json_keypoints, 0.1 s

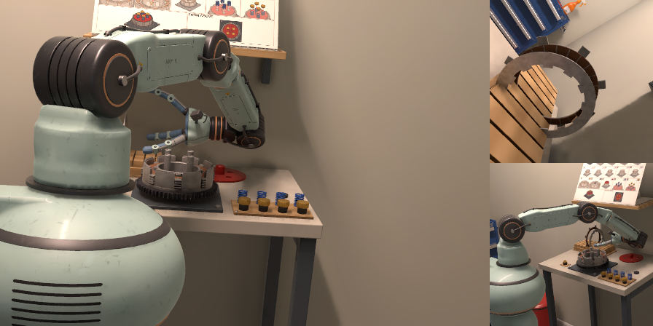R 568 -77 118, 1 100 -3, 87 1 50, 142, tips 0 -89 143, 77 45 142, -77 44 143. Base. Camera -1035 -135 431, 97 -11 -24, -9 -99 9
{"arm": {"points": [567.0, -197.1, 121.8, 497.9, -77.6, 77.8, 638.5, -76.6, 158.4], "thumb": [0.0, -88.9, 142.7], "index": [77.0, 44.9, 142.3], "middle": [-77.1, 44.2, 143.0]}, "base": [0.0, 0.0, 0.000]}

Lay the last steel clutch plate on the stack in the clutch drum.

{"arm": {"points": [567.3, -195.4, 120.1, 498.3, -76.0, 76.0, 639.0, -75.0, 156.5], "thumb": [0.0, -89.1, 142.6], "middle": [-77.4, 44.3, 142.8]}, "base": [-0.1, -0.1, 0.000]}
